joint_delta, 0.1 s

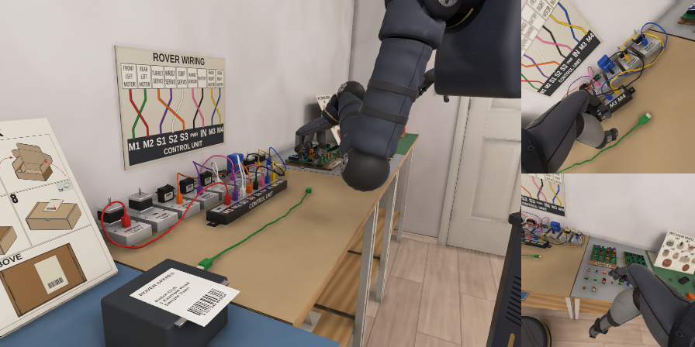R joints 86 82 -90 117 99 -46 14, 466 -274 290, -13 31 -94, 92 39 0, 96, tips 15 -12 123, 21 106 124, 4 106 125, -13 107 122, -28 104 102. L joints 1 14 -23 124 156 104 -126, 427 224 113, -2 8 -100, -78 -63 -3, 12, tips 15 -28 124, 15 -66 125, 7 -44 74, -10 -40 66, -21 -39 59. Torso joints 813. Base. Camera -440 760 335, 88 -39 -25, -40 -92 2

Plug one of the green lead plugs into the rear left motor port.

R500500500500500500501500 L464457522469485418613499t500500500i500500500m500500500r500500500l500500500 B500500500
